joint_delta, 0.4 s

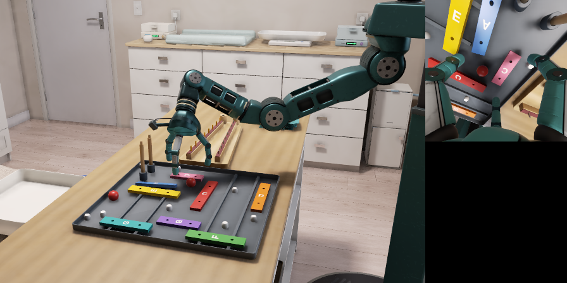R joints -43 57 61 45 -101 119, 441 453 845, -5 8 -100, 49 -87 -9, 125, tips 0 -71 153, 61 35 152, -61 35 153. Torso joints 496. Base. Camera -476 1222 1366, 67 -65 -35, -70 -72 0

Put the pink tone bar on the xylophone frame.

R487509456498524471501t500500499i500500500m500500499
